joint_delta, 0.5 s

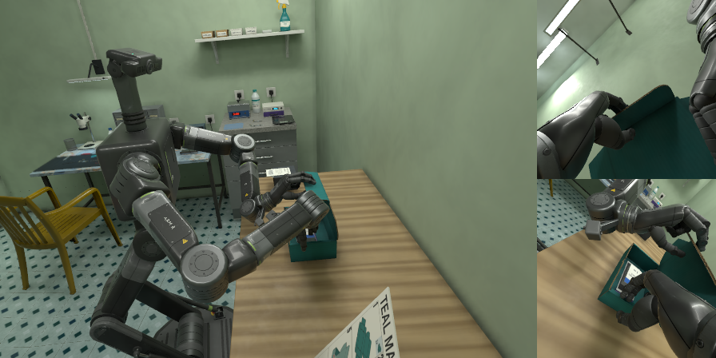R joints 52 55 -50 94 99 -73 -55, 448 -240 936, 1 2 -100, 14 99 2, 24, tips 15 27 124, 24 66 125, 7 67 125, -10 40 66, -22 39 60. L joints 73 0 -116 87 -47 -101 114, 516 -109 1054, 98 -14 -12, -12 1 -99, 21, tips 15 -34 124, 25 -70 126, 7 -69 127, -10 -40 61, -21 -40 55. Torso joints 336. Base. Camera 255 -999 1548, 12 89 -44, 98 -17 -8

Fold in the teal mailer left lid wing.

R496496491496487501502507t500499500i501514502m500499501r500500500l500500500 L451525555526504550455501t500508500i498498497m498499496r500500505l500500503 T499 B500500500
